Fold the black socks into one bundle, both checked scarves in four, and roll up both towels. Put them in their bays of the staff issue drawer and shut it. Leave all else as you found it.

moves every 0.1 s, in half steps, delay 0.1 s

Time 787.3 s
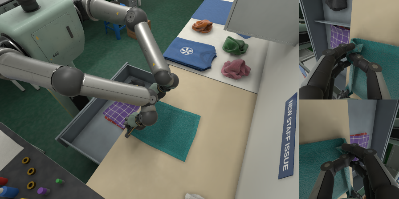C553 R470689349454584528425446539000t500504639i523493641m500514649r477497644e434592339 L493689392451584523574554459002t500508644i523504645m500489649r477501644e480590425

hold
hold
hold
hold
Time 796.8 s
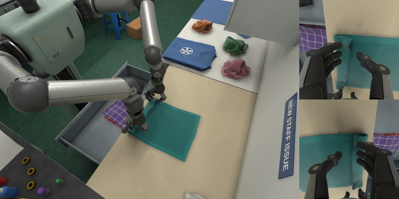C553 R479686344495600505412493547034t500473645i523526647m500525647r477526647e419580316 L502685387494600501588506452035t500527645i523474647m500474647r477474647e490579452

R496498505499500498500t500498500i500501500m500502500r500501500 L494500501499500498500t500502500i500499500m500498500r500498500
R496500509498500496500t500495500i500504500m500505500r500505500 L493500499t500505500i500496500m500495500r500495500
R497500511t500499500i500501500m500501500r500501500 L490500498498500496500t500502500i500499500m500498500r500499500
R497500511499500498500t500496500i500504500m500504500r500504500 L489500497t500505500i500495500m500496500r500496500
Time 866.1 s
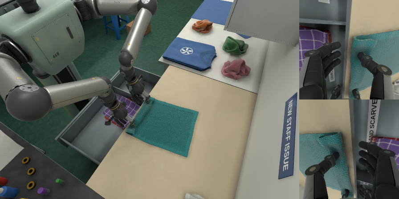C553 R463699355530594487417533545045t500468645i523531647m500531647r477531647e417585312 L483699393531593481583464457037t500528644i523473646m500473646r477473646e493590459

L498504501t500500501i500500501m500500501r500500501
Rt500501500 Li500499500m500499500r500499500
Rt500502500i500498500m500498500r500498500 Li500501500m500501500r500501500
R496504500499500498500t500503500 L496504502499500498500t500499500
R495504503498500496500t500500501i500499500m500499500r500499500 L495504503498500496500t500498500i500502500m500502500r500502500
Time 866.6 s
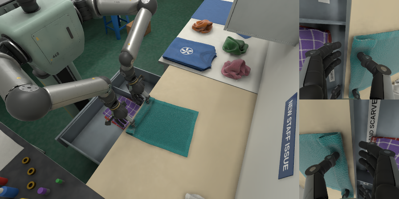C553 R463699355530594487417533546045t500468645i523530647m500530647r477530647e417585312 L483699393531593481583464457037t500528645i523474647m500474647r477474647e493590460

R493502504497500495500t500503500i500498500m500498500r500498500 L495506503498500496500t500497500
R491502505497500495500 L495504503498500496500t500499500
R491502505497500495500t500501500i500499500m500499500r500499500 L493504504497500495500
R493502504497500495500t500504500i500497500m500497500r500497500 L491504505497500495500t500495499i500502500m500502500r500502500
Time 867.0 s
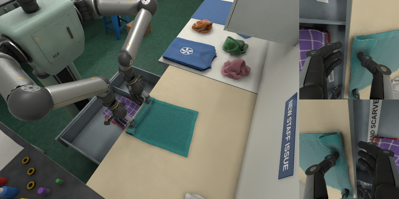C553 R463700356534593485419537545043t500468645i523528647m500528647r477528647e418585312 L483699393534592479581460458035t500529645i523475647m500475647r477475647e493590459

R493502504497500495500t500505500i500496500m500496500r500496500 L491504505496500493500t500499500
R493500504496500493500t500506500i500495500m500495500r500495500 L493502504496500493500t500497499i500501500m500501500
R491500505495500491500t500506500i500496500m500496500r500496500 L493502504496500493500t500499500
R491500505495500491500t500506500i500496500m500496500r500496500 L493502504498500492500i500503500m500504500r500504500
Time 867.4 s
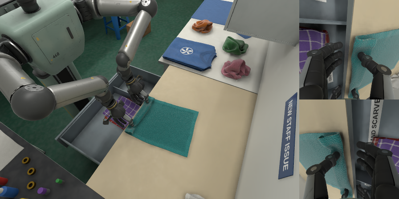C553 R462700356538591482421542544037t500469645i523525647m500525647r477525647e419586313 L482699393539589476579455459035t500529645i523477647m500477647r477477647e493591458

R493500504495500491500t500506499 L492502502498500492500t500496499i500501500m500501500r500501500
R493502504495500491500t500507499i500497500m500497500r500497500 L492500502495500491500t500499500
R493502504495500491500t500503499i500499500m500499500r500499500 L495500503494500489500t500495500i500503500m500502500r500503500
R493500504494500489500t500506498i500497499m500497499r500498499 L495500503494500489500t500495500i500504500m500504500r500504500
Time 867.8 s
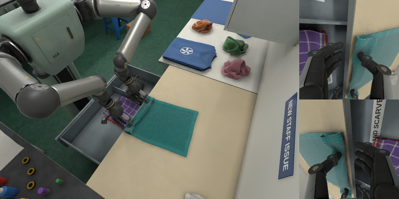C553 R461700357544587479424549542029t500474645i523521647m500521647r477521647e420588316 L481699394544586474576449461033t500529645i523478647m500479647r477479647e492593456

R493500504493500488500t500503500i500498500m500498500r500498500 L493500504494500489500t500494500i500504500
R493500504492500486500t500505500i500496500m500496500r500496500e510524515 L493500504494498489500t500494500i500504500m500504500r500503500
R491500505492500486500t500504500 L495500503493498488500t500494500i500502500
R492502506492502486500t500505500i500497500m500497500r500496500 L494502501493500488500t500493499i500502500m500502500r500502500
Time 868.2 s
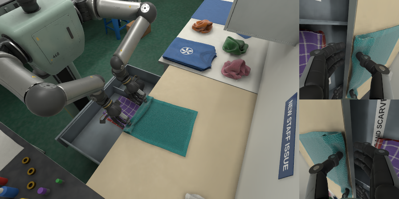C553 R460700357552582475429557540024t500477645i523518647m500518646r477519646e423591319 L480700394551581471572441463025t500525646i523482647m500482647r477483647e492595452

R494502506492502484500t500505500m500498500r500498500 L493502504493500488500t500493499
R494500506492500484500t500503499 L495500503493500488500t500495498i500502499m500502499r500502499
R496500505t500501500 Lt500499500i500501500m500501500r500501500
Rt500501499 Lt500499500i500499500
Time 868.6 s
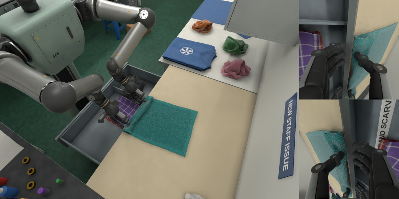C553 R459701358561574470436568537017t500480645i523516646m500516647r477515646e428597326 L480700395558574466566433467018t500520645i523484646m500484646r477484646e490600447

Rt500504499i500498500m500498500r500498500 L497498499t500496499i500501500m500501500r500501500
Rt500507498i500497499m500497499r500497499 Lt500493498i500503499m500503499r500503499
Rt500509498i500496499m500496499r500496499 Lt500491497i500504499m500504499r500504499
R497494499502500504500t500506498i500498499m500498499r500498499 L496494502502500504500t500494498i500502499m500502499r500502499
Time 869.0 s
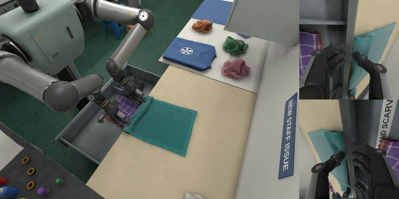C553 R459701358561573470437568536014t500483644i523514646m500514646r477514646e428598327 L480700395559574466566433467014t500518645i523485646m500486646r477486646e490600446

R496490500505500509500t500501500i500502500m500502500r500502500 L496488502505500509500t500499499i500498500m500498500r500498500e505472513
R496488500506500511500t500495501i500505501m500505501r500505501 L495486503506500511500t500505501i500495501m500494501r500494501e507468517
R496486502505500509500t500495502i500504501m500504501r500504501 L494486501506500511500t500505501i500496501m500496501r500496501e507474521
R496484502505500509500t500493501i500505501m500505501r500505501 L496486500505500509500t500506502i500495501m500495501r500495501
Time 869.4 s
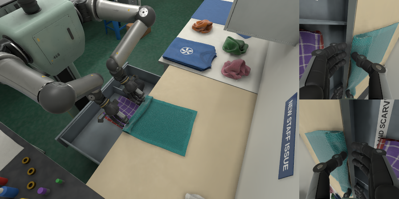C553 R458700358557577472433564538011t500485644i523514646m500514646r477514646e426595323 L479699395555577468569437465012t500515643i523485646m500486646r477486646e491596448

R496488502505500509500t500497500i500502500m500502500r500502500 L496488502505500509500t500503501i500498500m500498500r500498500
R502492499507500512500t500495500i500505500m500505500r500505500 L500490500508500514500t500505500i500495500m500495500r500495500
R504494495509500518500t500499500i500501500m500501500r500501500 L503494496509500518500t500502500i500499500m500498500r500498500
R506494494510500519500t500496500i500504500m500504500r500504500 L506496494510500519500t500504500i500496500m500496500r500496500
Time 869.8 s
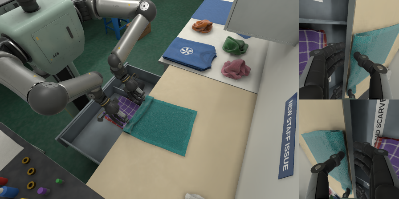C553 R458697358551582475429557540021t500480645i523518646m500518646r477518646e423590319 L479696395548583472574444463021t500520645i523481646m500481646r477481646e492592453

R506496494509498518500t500498500i500501500m500502500r500502500 L507496496509502518500t500502500i500498500m500498500r500498500
R507498496508498516500t500495500i500505500m500505500r500505500 L505496497508502516500t500505500i500495500m500495500r500495500
R505498497508500514500t500494500i500506500m500506500r500506500 L505496497508500514500t500506500i500494500m500495500r500494500
R503500496506500511500 L504500498505500509500
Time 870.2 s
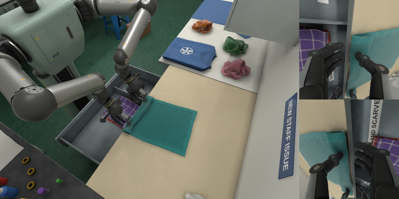C553 R460697357540590481421544543027t500477645i523521647m500522647r477522647e418587312 L481696394537590478580457458028t500524645i523478646m500478646r477478646e493589459

R502506499 L502506499502500504500t500501500i500499500m500499500r500499500
R498508501 L500510500t500501500i500499500m500499500r500499500
R498508501501500502500 L500510500
R500510500 L500508500501500502500
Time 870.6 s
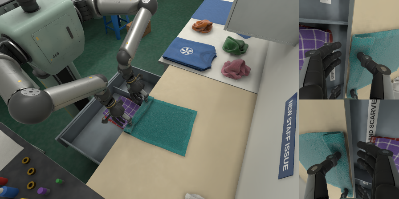C553 R460698357536592484419539544037t500472645i523527647m500527647r477527647e417587311 L481697394532592480582462457036t500527645i523474646m500474646r477474647e493590460

R497510499 L498508501
R494506501 L496506502
R493502504 L493504504
R491502505 L491504505
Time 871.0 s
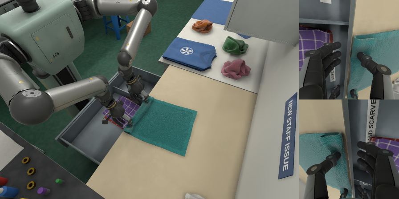C553 R460700357535592484419538544038t500471645i523527647m500527647r477527647e417589311 L481699394532593480582463457037t500528645i523473646m500474647r477473647e493591460

R491502505t500502500 L489504506
R491502505501500502500t500503500 L489502506
R489500506t500504500 L488502507
R488500504t500505499e501498502 L488502507t500496500
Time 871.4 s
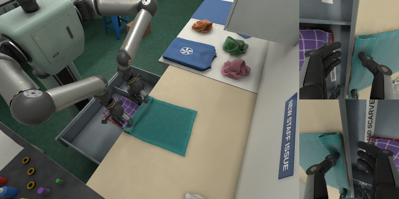C553 R459700358535592484419538544040t500469645i523527647m500527647r477527647e417589311 L480699394532593480582462457040t500531645i523473646m500474647r477473647e493591459

R488500504t500506499e502494504 L488502507
R489500506t500506499e501500502 L489502506t500495499
R489502506t500506499e500504500 L489502506t500494499
R488502507e501502502 L488502507t500493499
